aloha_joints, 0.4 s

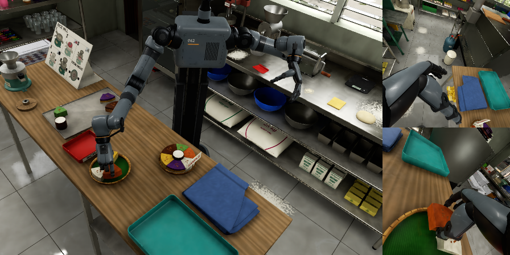R joints 23 30 11 71 36 -64 -18, 638 -473 71, 1 2 -100, 100 9 1, 34, tips 18 11 124, 26 79 125, 6 45 64, -13 42 57. L joints 3 75 24 133 79 -83 111, 513 305 430, 32 -70 -64, -61 -67 42, 96, tips 17 13 122, 29 -106 124, 6 -107 125, -18 -107 121. Torso joints 801. Base. Camera 1587 -309 1188, -73 15 -67, 12 99 9
[0.047, 1.304, 0.413, 2.322, 1.371, -1.451, 1.931, 1.00, 0.017, 0.013, 0.122, 0.029, -0.106, 0.124, 0.006, -0.107, 0.125, -0.018, -0.107, 0.121, 0.394, 0.519, 0.186, 1.236, 0.636, -1.109, -0.322, 0.36, 0.018, 0.011, 0.124, 0.026, 0.079, 0.125, 0.006, 0.045, 0.064, -0.013, 0.042, 0.057, 0.801, 0.000, 0.000, 0.000]

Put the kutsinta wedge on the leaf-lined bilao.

[0.046, 1.304, 0.414, 2.322, 1.371, -1.452, 1.931, 1.00, 0.017, 0.013, 0.122, 0.029, -0.106, 0.124, 0.006, -0.107, 0.125, -0.018, -0.107, 0.121, 0.389, 0.491, 0.182, 1.182, 0.581, -1.027, -0.269, 0.20, 0.019, 0.026, 0.122, 0.025, 0.064, 0.123, 0.006, 0.045, 0.064, -0.013, 0.042, 0.057, 0.801, 0.000, 0.000, 0.000]
